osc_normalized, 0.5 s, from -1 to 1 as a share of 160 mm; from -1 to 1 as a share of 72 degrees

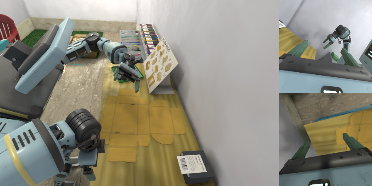R 433 -315 1042, 0 0 -100, 0 100 0, 110. L 556 -13 1141, -9 -100 2, -83 9 55, 110. Base. Camera 533 -545 1582, 12 72 -68, 99 -10 7

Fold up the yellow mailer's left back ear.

[0.000, 0.000, 0.000, 0.000, 0.000, 0.000, -1.00, -0.099, 0.136, -0.379, 0.190, -0.609, -0.239, -1.00, 0.000, 0.000, 0.000]
